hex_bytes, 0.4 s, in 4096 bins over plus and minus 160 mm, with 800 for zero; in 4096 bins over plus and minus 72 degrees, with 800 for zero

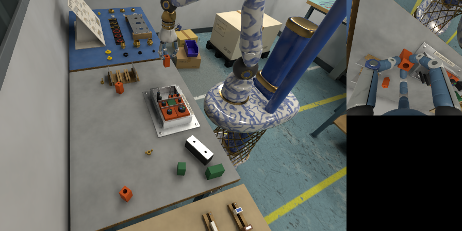R 2 541 859, -1 100 1, 37 1 -93, 25, tips 0 -17 145, 19 9 146, -21 10 146. Base. Camera 705, 5 77 64, 100 -7 0

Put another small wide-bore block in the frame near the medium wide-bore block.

5D4C3F7FF7FC803811ED58008008008008008007F37F87FD800800800
